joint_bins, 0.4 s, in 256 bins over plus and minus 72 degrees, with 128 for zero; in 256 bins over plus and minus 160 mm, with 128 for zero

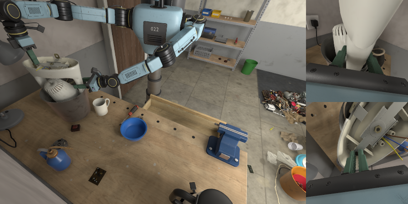R joints 107 62 -98 69 93 -101 -147, 479 -513 536, -2 -3 -100, 46 89 -3, 9. L joints 76 -22 -119 49 -107 -19 20, 441 -357 405, 17 -97 -15, -98 -17 0, 49. Torso joints 467. Camera 969 153 882, -71 -11 -70, -20 98 5

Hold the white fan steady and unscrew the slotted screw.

128 128 129 128 127 127 115 16 128 128 128 128 128 128 128 90 128
